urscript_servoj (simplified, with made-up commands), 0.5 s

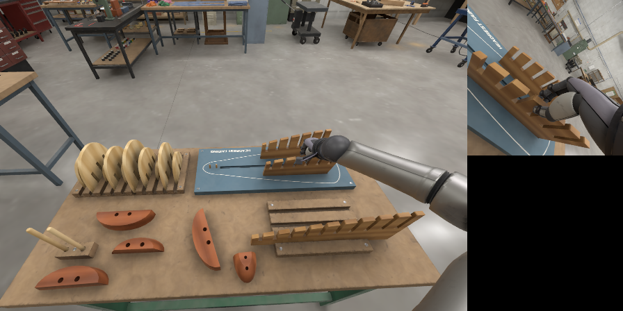R joints 112 62 55 97 -121 -40 54, 596 -281 149, 15 -6 -99, 99 -2 15, 7, tips 13 29 105, 21 48 106, 6 49 105, -9 36 47. Torso joints 837. Base. Camera 131 -6 651, 69 -2 -72, -3 -100 0
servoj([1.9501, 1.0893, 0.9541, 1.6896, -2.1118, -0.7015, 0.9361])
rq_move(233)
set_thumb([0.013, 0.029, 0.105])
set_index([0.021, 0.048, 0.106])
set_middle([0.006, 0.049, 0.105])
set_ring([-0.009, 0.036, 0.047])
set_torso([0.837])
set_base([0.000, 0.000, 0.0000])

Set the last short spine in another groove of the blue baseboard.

servoj([1.9435, 0.9834, 0.9558, 1.5289, -1.8702, -0.7306, 0.7469])
rq_move(255)
set_thumb([0.016, 0.047, 0.098])
set_index([0.018, 0.039, 0.102])
set_middle([0.005, 0.040, 0.101])
set_ring([-0.008, 0.036, 0.046])
